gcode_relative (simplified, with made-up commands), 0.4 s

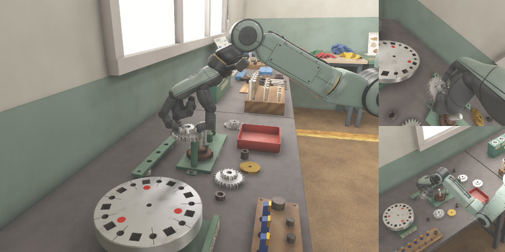R 631 190 138, 2 9 -100, 97 26 4, 23, tips 22 27 129, 23 84 131, 8 54 76, -14 52 68. Base. Camera 417 767 395, 32 -87 -37, -94 -34 -1

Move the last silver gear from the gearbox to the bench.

G91 G1 X-0.1 Y29.7 Z-70.3 A0.0 B0.0 C0.0 S7.3
